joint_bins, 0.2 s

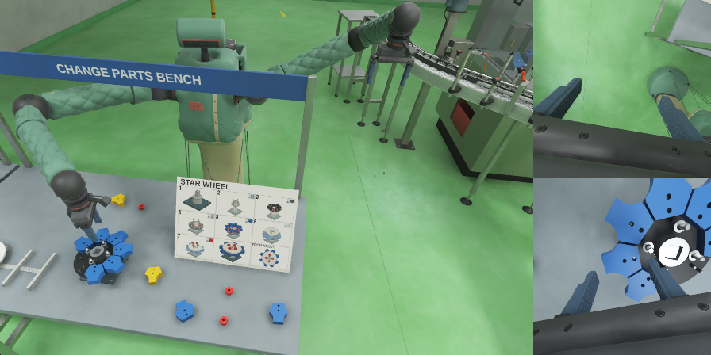R joints 100 44 -100 92 -80 85 -61, 852 -245 123, -1 6 -100, 96 30 0, 70. L joints 35 119 -11 98 119 -112 2, 418 739 514, 0 0 -100, 0 -100 0, 110. Torso joints 582. Base. Camera 1503 354 970, -75 -2 -66, -5 100 3

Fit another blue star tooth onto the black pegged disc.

129 128 129 127 129 131 128 163 128 128 128 128 128 128 128 255 128 128 128 128
